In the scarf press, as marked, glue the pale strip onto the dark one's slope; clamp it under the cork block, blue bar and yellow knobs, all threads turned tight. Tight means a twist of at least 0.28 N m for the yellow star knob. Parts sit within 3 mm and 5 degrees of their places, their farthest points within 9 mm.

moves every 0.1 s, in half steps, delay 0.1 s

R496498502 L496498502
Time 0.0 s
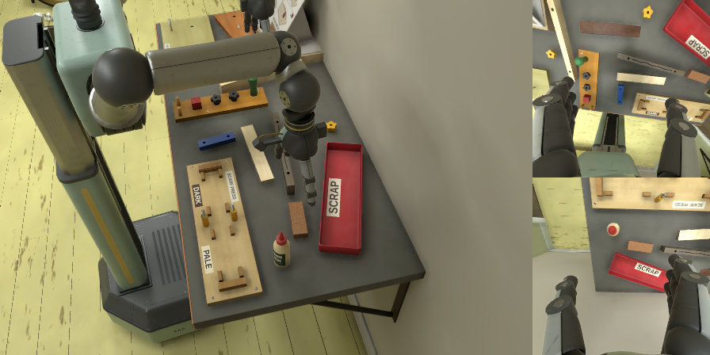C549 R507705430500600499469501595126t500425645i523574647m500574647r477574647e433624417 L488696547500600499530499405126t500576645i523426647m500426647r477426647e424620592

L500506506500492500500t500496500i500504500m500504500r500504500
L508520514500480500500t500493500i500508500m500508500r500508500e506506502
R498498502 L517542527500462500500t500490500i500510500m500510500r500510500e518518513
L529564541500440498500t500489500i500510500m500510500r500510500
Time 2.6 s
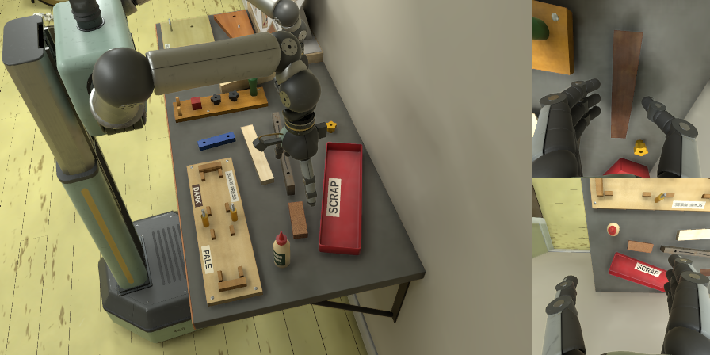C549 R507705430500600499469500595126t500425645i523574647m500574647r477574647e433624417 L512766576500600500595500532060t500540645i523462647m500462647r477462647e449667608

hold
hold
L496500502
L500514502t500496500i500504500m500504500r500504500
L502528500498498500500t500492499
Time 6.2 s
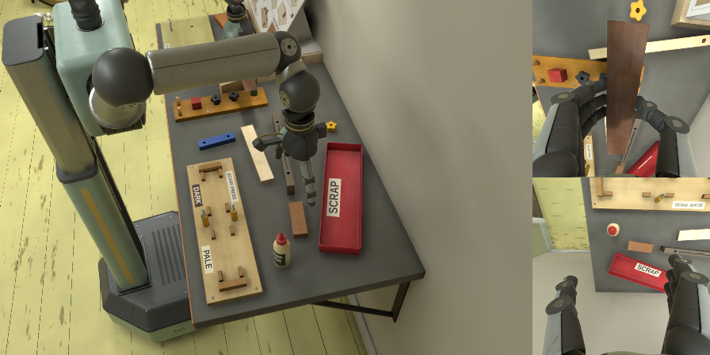C549 R507705430500600499469500595126t500425645i523574647m500574647r477574647e433624417 L467739587501600500598499522034t500526644i523474647m500474646r477474646e419644639

L474500505
hold
L498498500t500479493m500513497r500513497
hold
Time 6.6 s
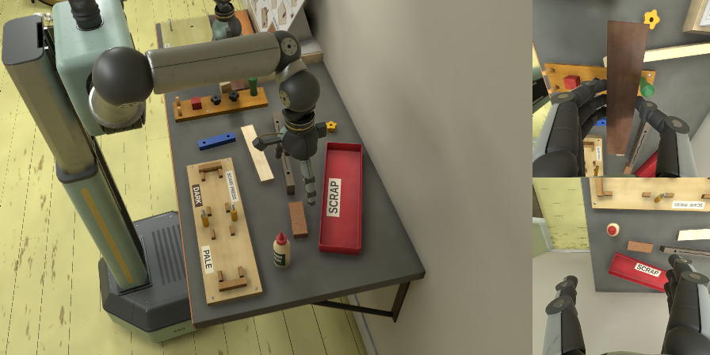C549 R507705430500600499469500595126t500425645i523574647m500574647r477574647e433624417 L460739588500600499598500520034t500526644i523474647m500474646r477474646e414644643

hold
Lr500512497 B498496500
B495488500
B491479500
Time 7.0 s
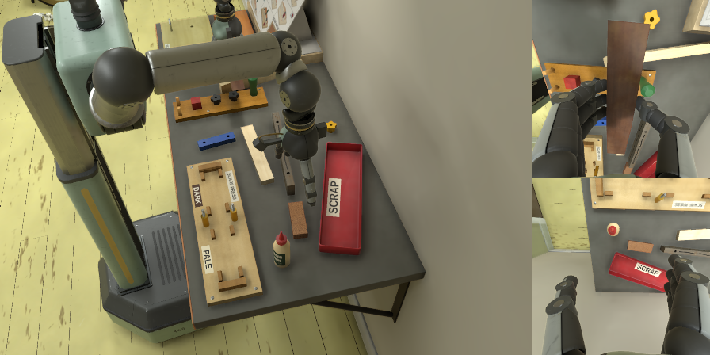C549 R507705430500600499469501595126t500425645i523574647m500574647r477574647e433624416 L460739588500600499598500520034t500526645i523475647m500474647r477474647e414644643

L498496492502500500500t500480493i500512497m500512497 B488471500
B485464500
B482457500
L498498498 B479451500
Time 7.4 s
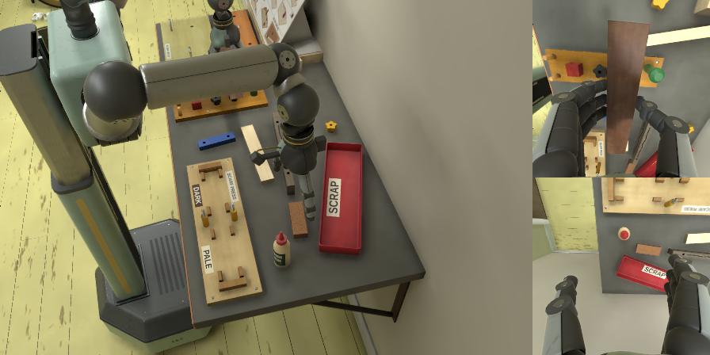C549 R506705417500600499469501595126t500425645i523574647m500574647r477574647e432624403 L459739576500600500598500520034t500526645i523474647m500474647r477474647e413644630

B477446500
B475442501
B474438501
B473435500
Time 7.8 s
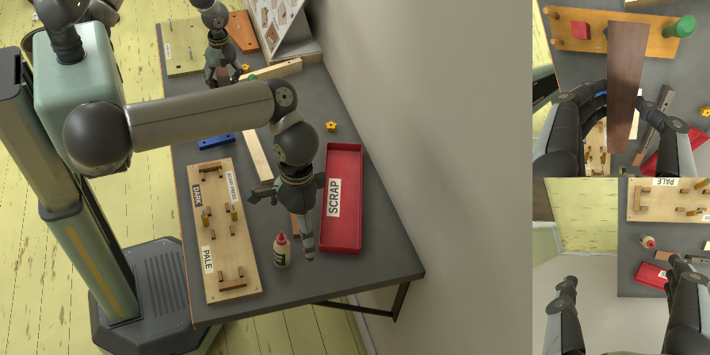C549 R504705393500600499469501595126t500425645i523574647m500574647r477574647e430624379 L456739551500600500598500521034t500526645i523474647m500474647r477474647e411644605

B472435500
B472436500
B473437500
B475439500
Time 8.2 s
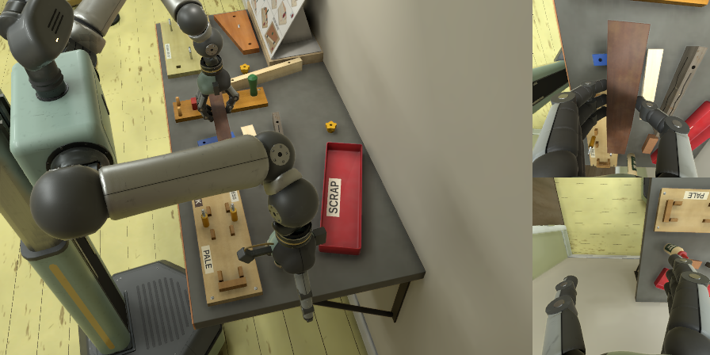C549 R501705362500600500469500595126t500425645i523574647m500574647r477574647e427624349 L454739520500600500598500521034t500526645i523474647m500474647r477474647e408644575

B476442500
B477447501
B480454500
B483460500
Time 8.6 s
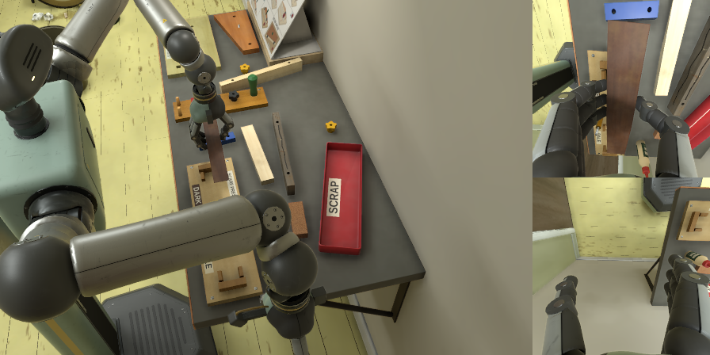C549 R499706334500600500469500595126t500425645i523574647m500574647r477574647e425624322 L451739493500600500598500521034t500526645i523474647m500474647r477474647e406644548

B486467500
B489474501
B492482500
B496490500
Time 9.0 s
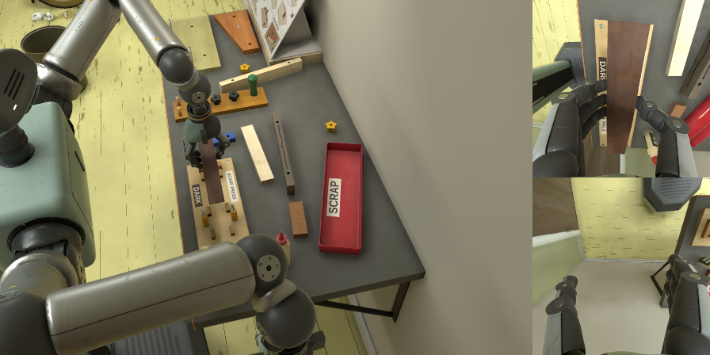C549 R497705319500600500469500595126t500425645i523574647m500574647r477574647e423624306 L449739477500600500598500521034t500526645i523474647m500474647r477474647e404644532

hold
hold
hold
hold
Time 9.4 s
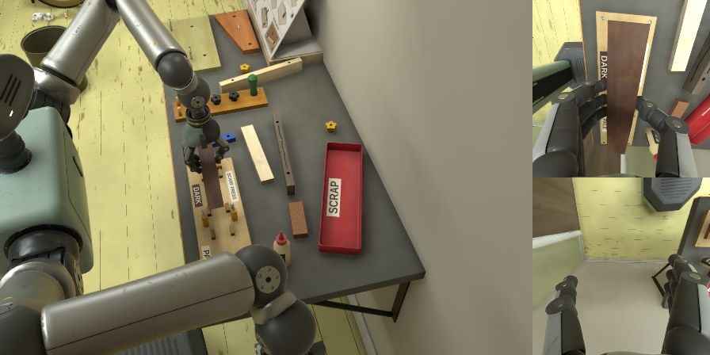C549 R497705316500600499469501595126t500425645i523574647m500574647r477574647e423624303 L449739475500600500598500521034t500526645i523474647m500474647r477474647e404644529

hold
L496508494
L496524496
L498548500
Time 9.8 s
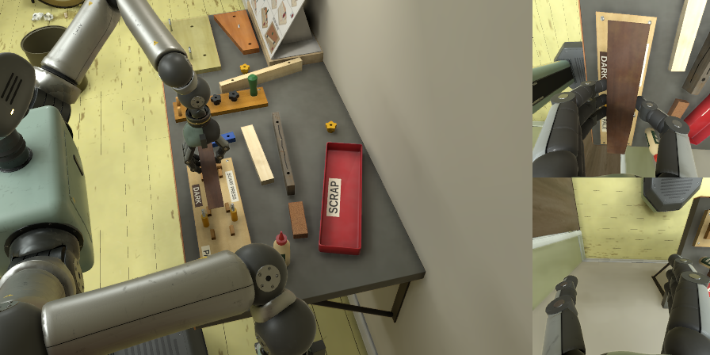C549 R497705316500600500469500595126t500425645i523574647m500574647r477574647e423624303 L449739474500600500598500521034t500526645i523474647m500474647r477474647e404644529

L498564502
L496572502
L496570500
L496552500e520526497
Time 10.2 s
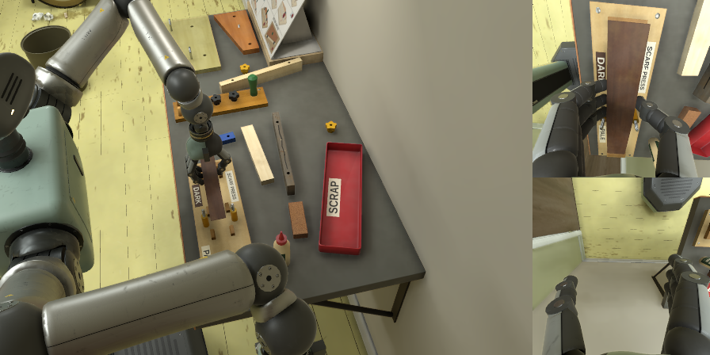C549 R497705316500600499469501595126t500425645i523574647m500574647r477574647e423624303 L449753474500600500598500521034t500526645i523474647m500474647r477474647e409652529

L496532500
L496514500
hold
L498498502
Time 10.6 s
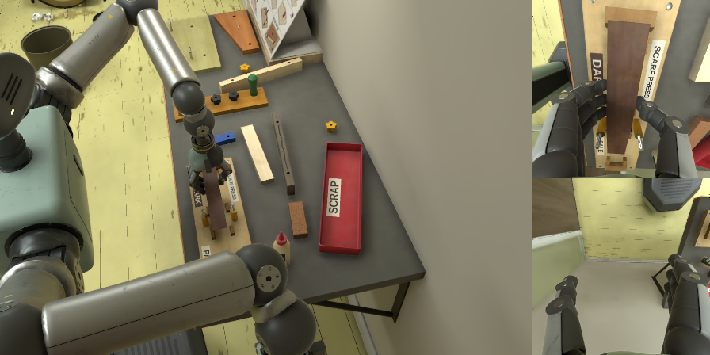C549 R497705316500600499469500595126t500425645i523574647m500574647r477574647e423624303 L449761474500600500598500521034t500526645i523474647m500474647r477474647e412656529

hold
L498500502
L500512504
L500524506
L500530508
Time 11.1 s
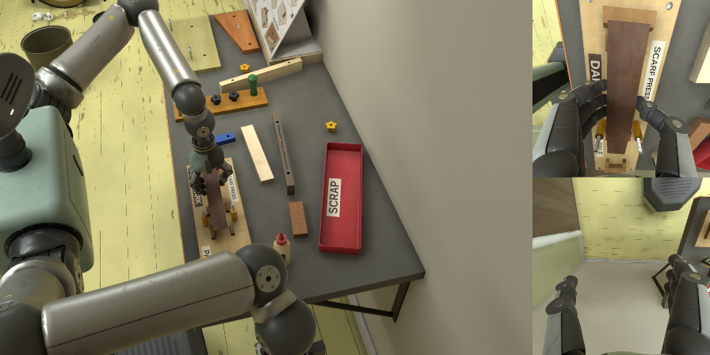C549 R497705316500600499469500595126t500425645i523574647m500574647r477574647e423624303 L450763475500600500598500521034t500526645i523474647m500474647r477474647e413656529

L502530506498500500500
L500526504
L498522504
L496518502
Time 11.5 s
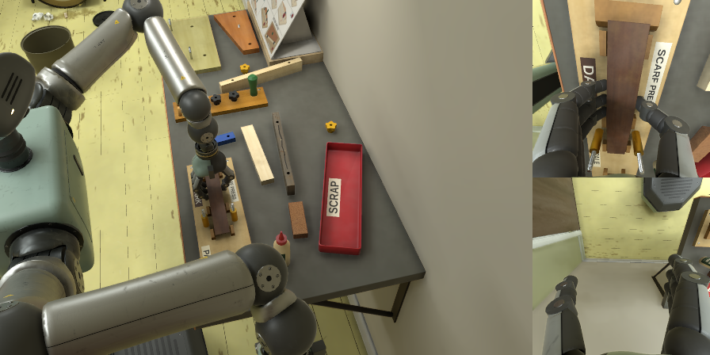C549 R497705316500600499469500595126t500425645i523574647m500574647r477574647e423624303 L450769476500600499598501521034t500526645i523474647m500474647r477474647e414661530

L496518502
hold
L498506506t500481494r500511497
Lm500511497
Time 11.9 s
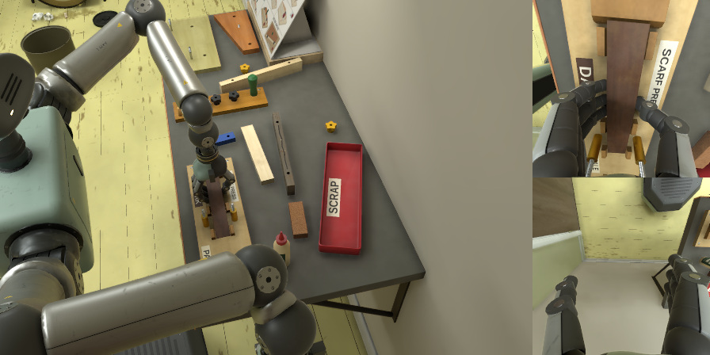C549 R497705316500600499469500595126t500425645i523574647m500574647r477574647e423624303 L450772475500600499598501521034t500526645i523474647m500474647r477474647e415663529

hold
L498498502
hold
hold
hold
L498498502
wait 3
R496500506500502500500 Lt500482494i500511497
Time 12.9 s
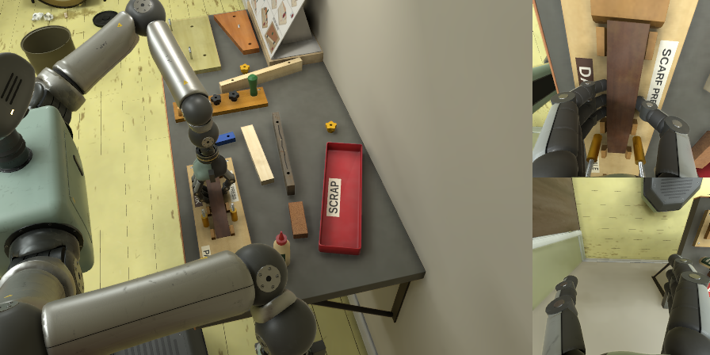C549 R497705316500600499469500595126t500425645i523574647m500574647r477574647e423624303 L450772475500600499598501521034t500527645i523474647m500474647r477474647e415663530

R493516518506514500500t500503500i500496500m500496500r500496500 L498498504t500491498i500505499m500505499r500505499
R489538532512526500500t500507500i500493500m500493500r500493500e503524474 L496498506t500501500i500500501m500500501r500500501
R486558544516540501500t500510500i500490500m500490500r500490500e499536462 Li500499500m500499500r500499500
R482570553520550499500t500511500i500490500m500490500r500490500e500558446
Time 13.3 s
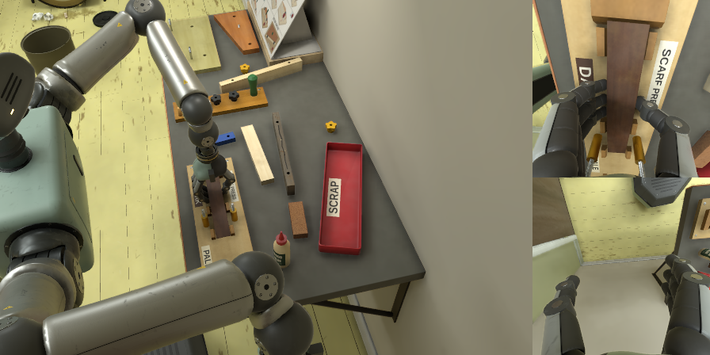C549 R496711321500600505482495598121t500429645i523568647m500568647r477568647e423627300 L450772475500600499598500521037t500528645i523473647m500473647r477473647e415663530

R480576559522554499500t500509500i500490500m500490500r500490500 L498500504t500500499i500499499m500499499r500499499
R480576557524554499500t500507499i500489499m500489499r500489499 Lt500501500i500498500m500498500r500498500
R482576555524554501500t500506499i500489499m500489499r500489499 L498498500t500505500i500494500m500495500r500495500
R482576557524554501500t500506500i500489500m500489500r500489500 L498496500t500510500i500492500m500492500r500492500
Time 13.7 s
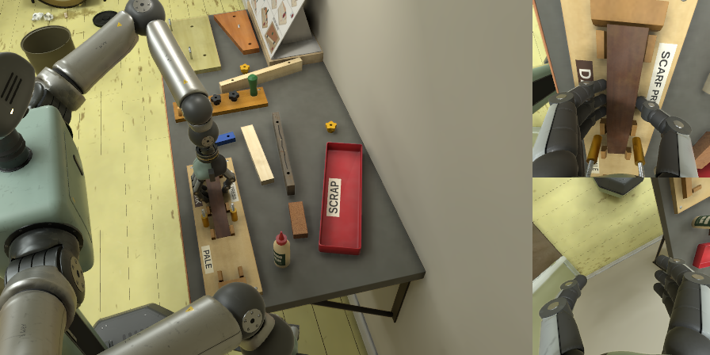C549 R493728334505598521521479595098t500440645i523555647m500555647r477555647e422642287 L450772476500600499598500521040t500529645i523472647m500472647r477472647e415663530

R486572564528554503500t500507500i500495500m500495500r500495500 L498484500t500508500
R489564572536554505500t500508499i500495500m500495500r500495500e495596468 L498466502
R493550584548556514500t500509500i500497500m500497500r500497500e489570478 L504440508
R497536594557558520500t500501500i500497500m500497500r500497500e489548486 L509422516
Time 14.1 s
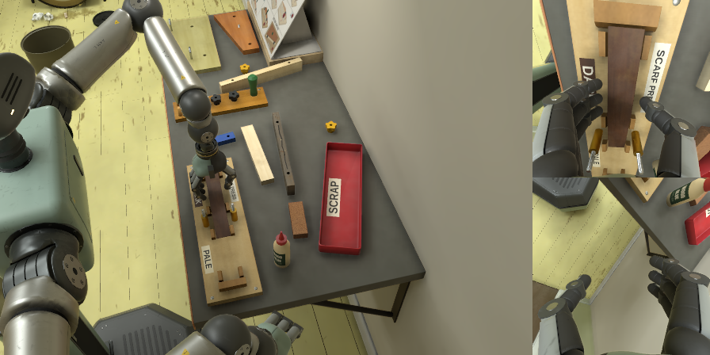C549 R491743349514591540557460572082t500447645i523547646m500547646r477547646e422664277 L450767476500600499598501521054t500537645i523465647m500465647r477465647e414661530

R500530602563556528500t500512500i500491500m500491500r500491500e498540490 L529412537
R502530604567552535500t500501500i500499500m500499500r500499500e512542498 L548414560
R504534606569548541500t500503500i500501500m500501500r500501500 L563422574
R504536604568544545500 L567438581
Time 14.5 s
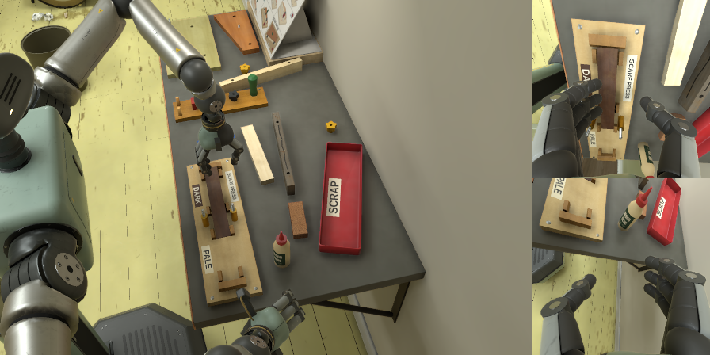C549 R492750372518568571587455521072t500453645i523542646m500542646r477542646e421674275 L458749485500600499598500521055t500537645i523464647m500464647r477464647e407652532

R504548602570538551500 L567462581
R504558594566530549500 L559486574502500500500e517494485
R501558574551520538500 L544498556
R498546548533510525500 L527498535
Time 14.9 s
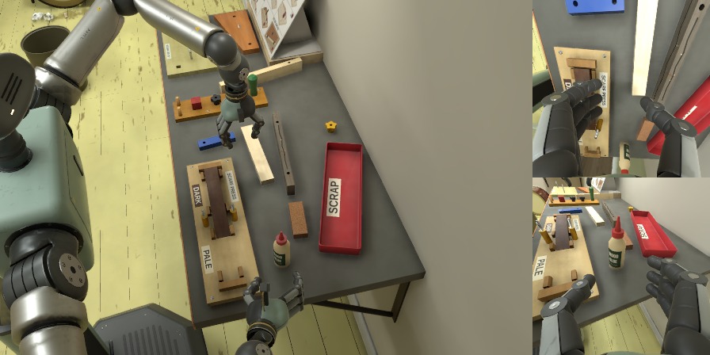C549 R493760394520535592598489483075t500452645i523545646m500545646r477545646e429696277 L472742501499600499598501521055t500537645i523464647m500464647r477464647e406649531

R497526522518504513500 L509498518
R496506506506502504500 L500498506
hold
hold
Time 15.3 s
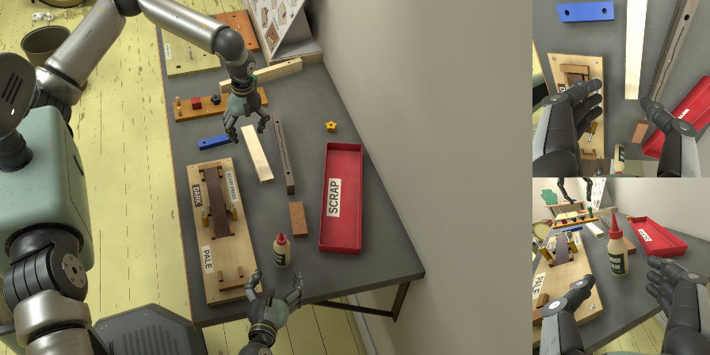C549 R493764399520526594598501479075t500452645i523545646m500545646r477545646e431708280 L475742505500600499598500521055t500537645i523464647m500464647r477464647e407649530

hold
hold
L498500500
R498496500
hold
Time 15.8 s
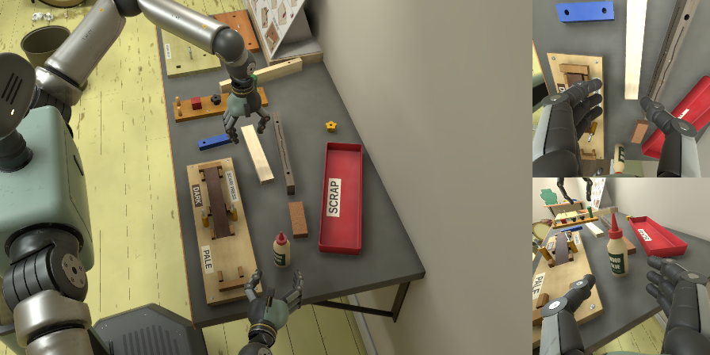C549 R493764399520526594598500479075t500452645i523545646m500545646r477545646e431708280 L475742505500600499598500521055t500537645i523464647m500464647r477464647e408649530

hold
hold
R499508522t500503500i500496500m500496500r500496500
R502520546t500504500i500495500m500495500r500495500
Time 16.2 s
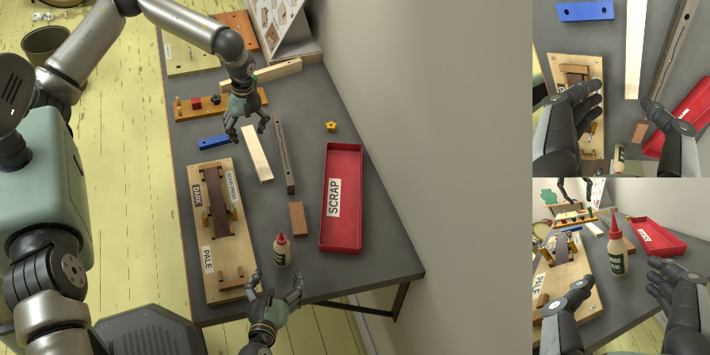C549 R493764399520526594598500479075t500452645i523545646m500545646r477545646e431708280 L475742504500600499598500521055t500537645i523464647m500464647r477464647e408649530

R502526558t500504500i500495500m500495500r500495500
R504526558t500504500i500495500m500495500r500495500
R504522552t500504500i500496500m500496500r500496500
R504518546t500504500
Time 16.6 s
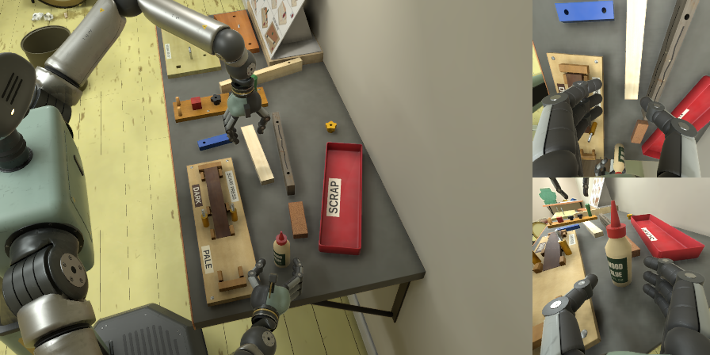C549 R494770411520526595598500479065t500456645i523539646m500539646r477539646e434719286 L475742505500600499598500521055t500537645i523464647m500464647r477464647e408649530

R505516540t500504500
R507512536t500506499i500497500m500497500r500497500
R503508522t500501500i500499500m500499500r500499500
Rt500503500i500498500m500498500r500498500
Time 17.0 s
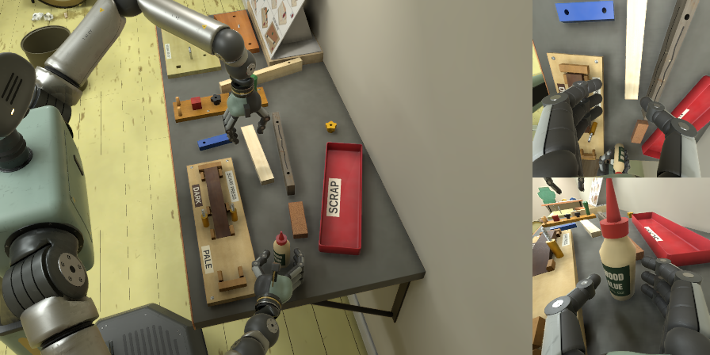C549 R496774420520526595598500479058t500461645i523536646m500536646r477536646e437727293 L475742505500600499598500521055t500537645i523464647m500464647r477464647e408649530

Rt500499500i500501500m500501500r500501500
Rt500501500
Rt500499500
hold
Rt500504500i500496500m500496500r500496500
Rt500507500i500493500m500493500r500493500
Rt500510500i500490500m500490500r500490500
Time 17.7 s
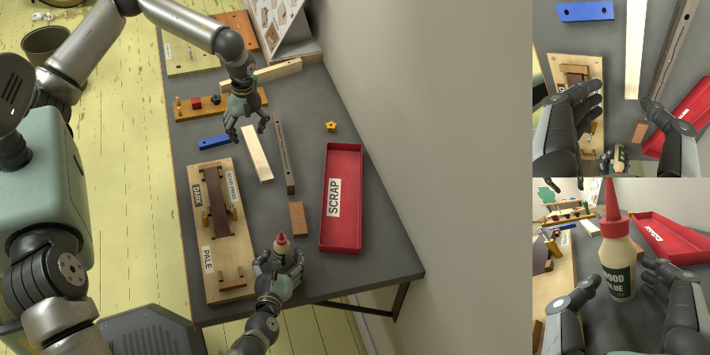C549 R496774420520526594598500479055t500462645i523535647m500535647r477535647e438728293 L475742505500600499598500521055t500537645i523464647m500464647r477464647e408649530

Rt500512500i500489500m500489500r500489500
Rt500505499i500498500m500498500r500498500
Rt500501500i500499500m500499500r500499500
Rt500504499i500499500m500498500r500498500
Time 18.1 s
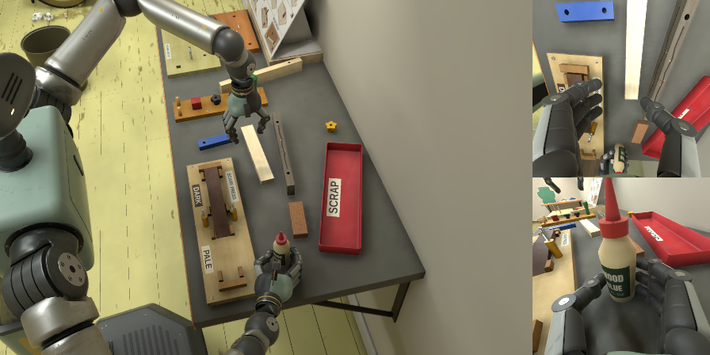C549 R496774420520526594598500479040t500470645i523527647m500528647r477528647e438728293 L475742505500600499598500521055t500537645i523464647m500464647r477464647e408649530

Rt500510498i500494499m500494499r500493499
Rt500517495i500491498m500491498r500490498
Rt500519494i500491497m500490497r500490497
R498488500r500490497
R498470500i500491498
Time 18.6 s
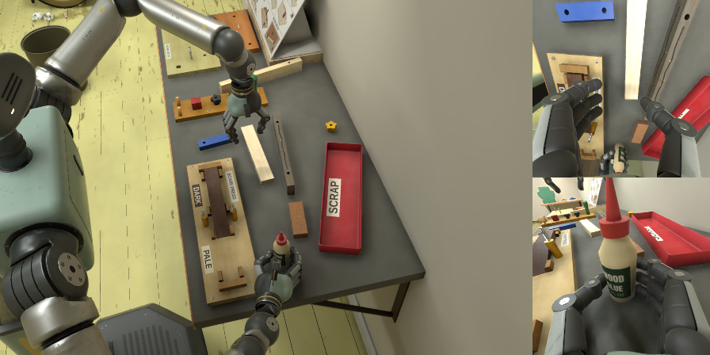C549 R496774420520526594598500479036t500472645i523525646m500526646r477526647e438728293 L475742505500600499598500521055t500537645i523464647m500464647r477464647e408649530

R498444502500498494500
R492420506499494486500
R484404511495486470500e515458487
R473400519494478450500e518458491
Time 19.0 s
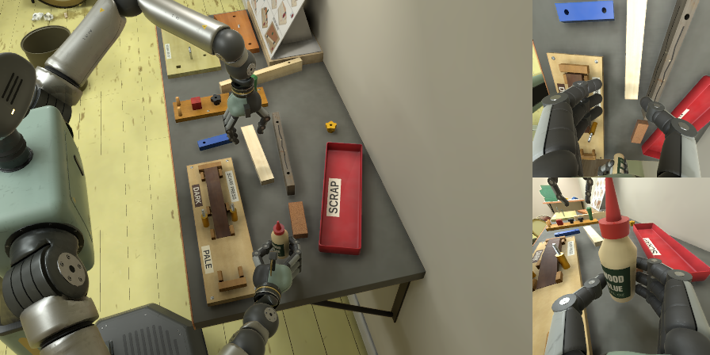C549 R495761421519526595598493482036t500472645i523525646m500526646r477526646e438723291 L475742505500600499598500521055t500537645i523464647m500464647r477464647e408649530

R467400525494470434500
R463400527495466424500
R461410527497466420500
R461428527499466420500
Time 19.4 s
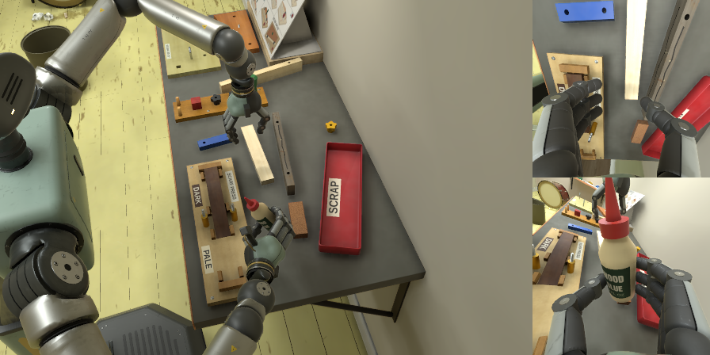C549 R488739426510522597583445504036t500472645i523525646m500526646r477526646e442715289 L475742505500600499598500521055t500537645i523464647m500464647r477464647e408649530

R461452529501466418500
R461478529503468418500
R463496529507468418500
R463498527509468418500
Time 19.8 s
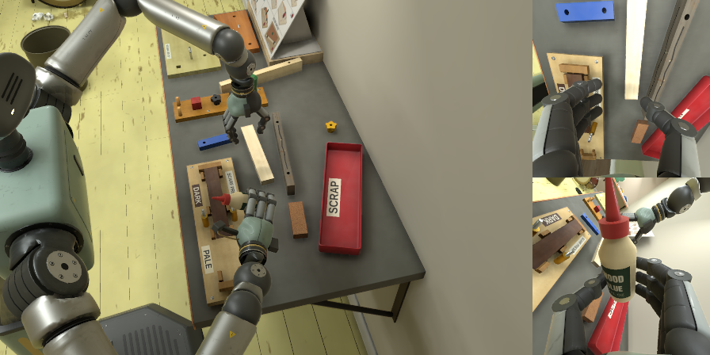C549 R480731432498519598534408518036t500472645i523525646m500526646r477526646e445714292 L475742505500600499598500521055t500537645i523464647m500464647r477464647e408649530

R463500527511470418500e519510521
R461498529515472419500e519508521
R463498529517474421500
R463498527519474419500
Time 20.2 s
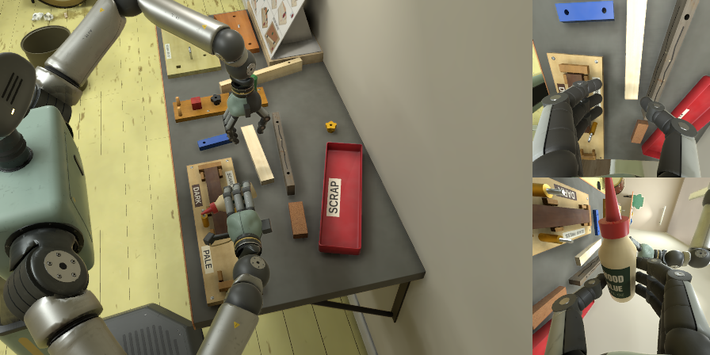C549 R472731438486514598472404510036t500472645i523525646m500526646r477526646e449716296 L475742505500600499598500521055t500537645i523464647m500464647r477464647e408649530

R461500527521474419500
R463500529523474419500
R463506529525476419500
R463516527529478421500
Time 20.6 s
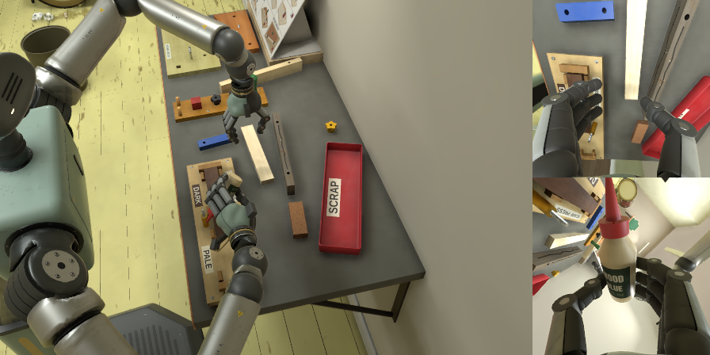C549 R464732444474510596423438486036t500472645i523525646m500526646r477526646e453719301 L475742505500600499598500521055t500537645i523464647m500464647r477464647e408649530

R465536523527480431500
R473562517520486447500
R484566511513492466500
R492552506507496484500
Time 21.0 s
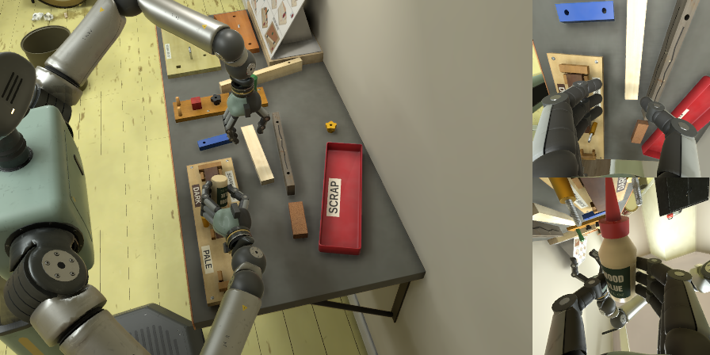C549 R458742448466507594407481467036t500472645i523525646m500526646r477526646e455724307 L475742505500600499598500521055t500537645i523464647m500464647r477464647e408649530

R496528500e504504508
hold
R498500500
R498498500
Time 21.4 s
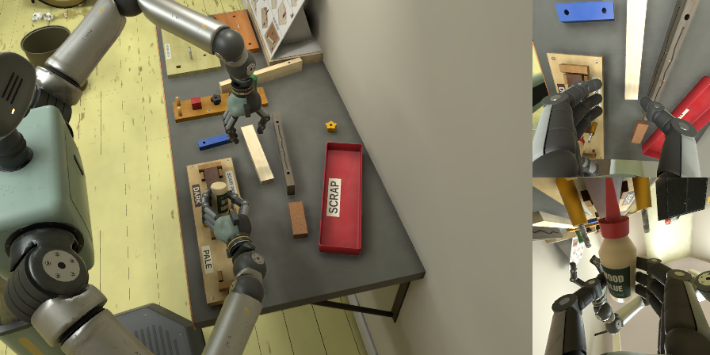C549 R457747449465507593407485466036t500472645i523525646m500526646r477526646e455726309 L475742505500600499598500521055t500537645i523464647m500464647r477464647e408649530

hold
R498502500
R498510500500502498500
R498516500
R498516500
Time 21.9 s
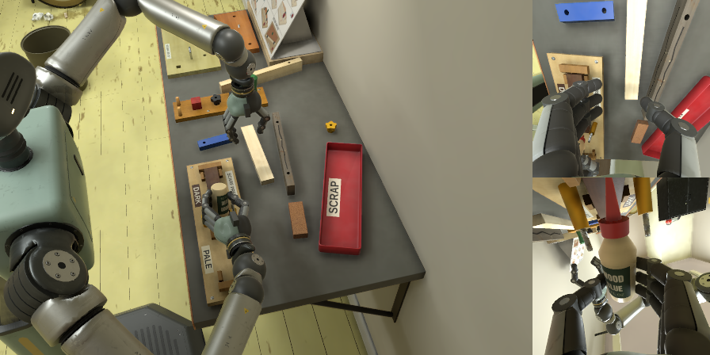C549 R457749449466507594407486467036t500472645i523525646m500526646r477526646e455726309 L475742505500600499598500521055t500537645i523464647m500464647r477464647e407649530

R498512500
R498512500
R498510500
hold
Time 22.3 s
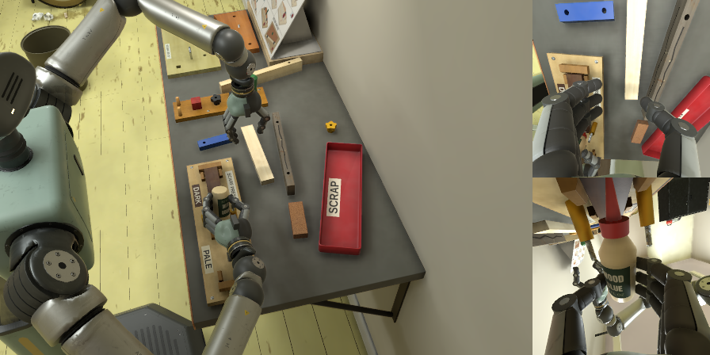C549 R457752449466507594407486467036t500472645i523525646m500526646r477526646e455727309 L475742505500600499598500521055t500537645i523464647m500464647r477464647e408649530

hold
hold
R496498510502500500500
R493494518
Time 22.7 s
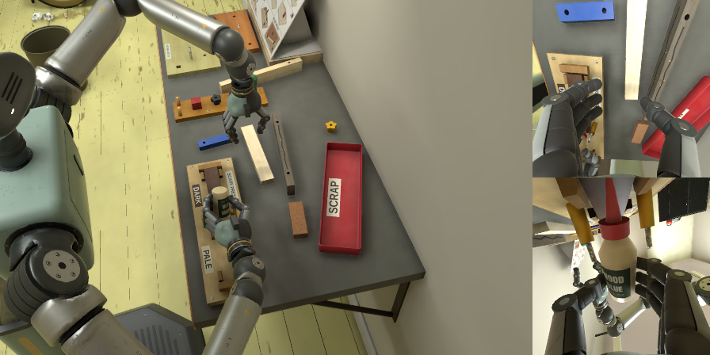C549 R457752449466507594407486467036t500472645i523525646m500526646r477526646e455728310 L475742505500600499598500521055t500537645i523464647m500464647r477464647e408649530

R493492524
R493494524
R493494522
R493494522
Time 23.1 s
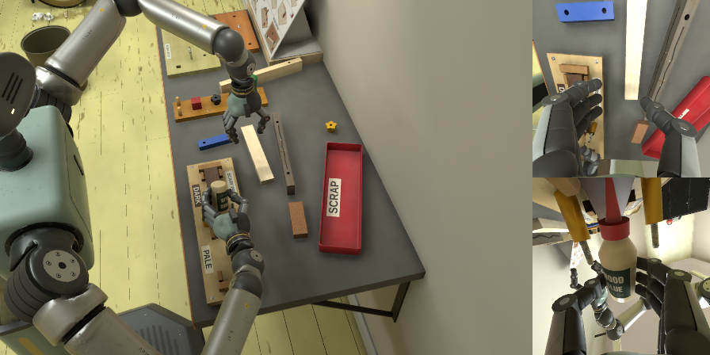C549 R456752454466507594407486467036t500472645i523525646m500526646r477526646e456730313 L475742505500600499598500521055t500537645i523464647m500464647r477464647e408649530

R493494524 L498498498
R493494524
R491494522
R491494522
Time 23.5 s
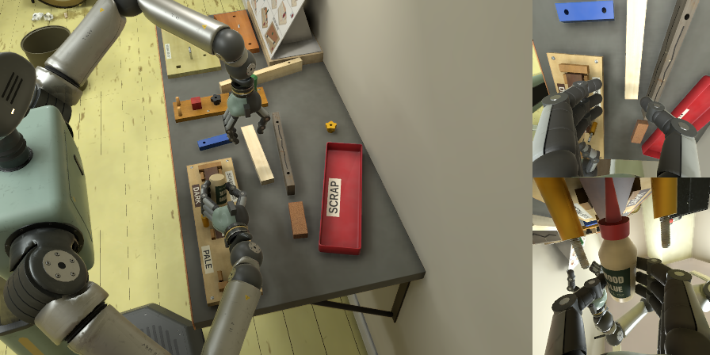C549 R455751459466507594407486467036t500472645i523525646m500526646r477526646e457731317 L475742505500600499598500521055t500537645i523464647m500464647r477464647e408649530

R491494522
R493494522
R495496522
R493494522
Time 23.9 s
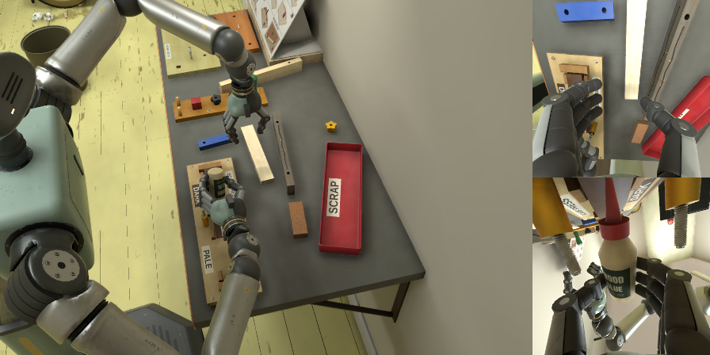C549 R454750464466507594407486467036t500472645i523525646m500526646r477526646e459733321 L475742505500600499598500521055t500537645i523464647m500464647r477464647e408649530

R493494522
R493494522502502498500
R493496522
R493494520
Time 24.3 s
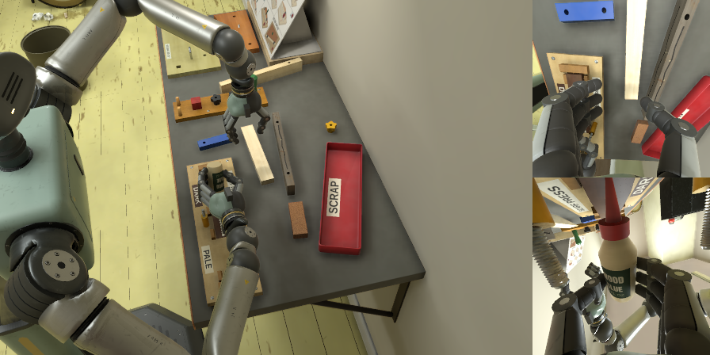C549 R453749469466506594406487467036t500472645i523525646m500526646r477526646e460734325 L475742505500600499598500521055t500537645i523464647m500464647r477464647e408649530

R496488512
R498480504
R498470500
R498466498
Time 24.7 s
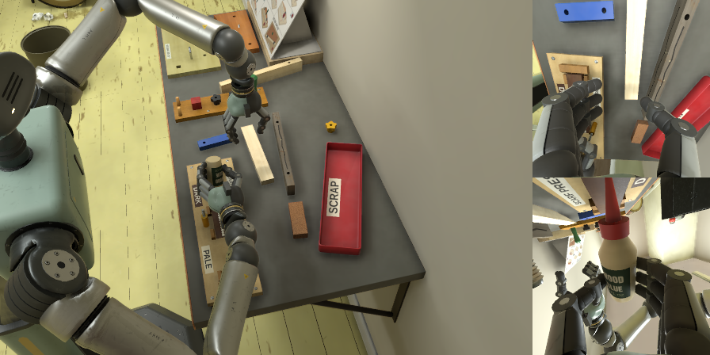C549 R452746471466506594406487467036t500472645i523525646m500526646r477526646e460735328 L475742505500600499598500521055t500537645i523464647m500464647r477464647e408649530

R498476498
hold
hold
R498498498
R498494498
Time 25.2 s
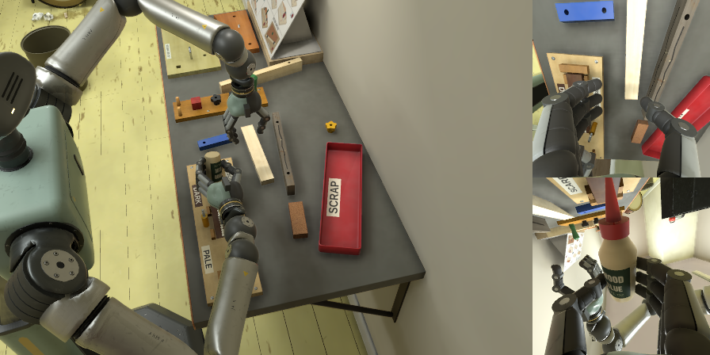C549 R452742471466506594406487467036t500472645i523525646m500526646r477526646e461733327 L475742505500600499598500521055t500537645i523464647m500464647r477464647e408649530

R498480498
R498462498500500502500
R502450494496502508500
R506450488491504520500e510476488
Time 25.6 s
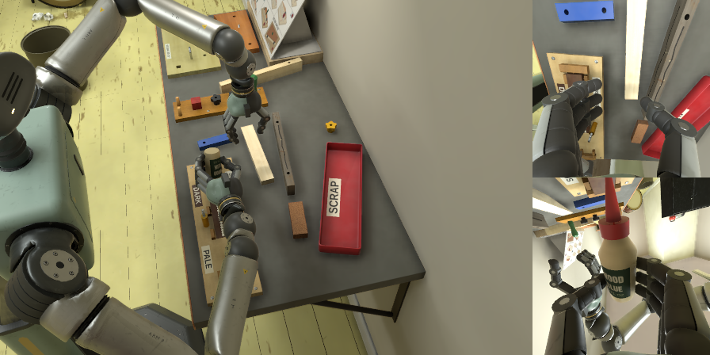C549 R452737471467506594406486468036t500472645i523525646m500526646r477526646e462732327 L475742505500600499598500521055t500537645i523464647m500464647r477464647e408649530

R519474473485510539500
R530502459476516559500
R534520451473520573500
R536526451475522579500
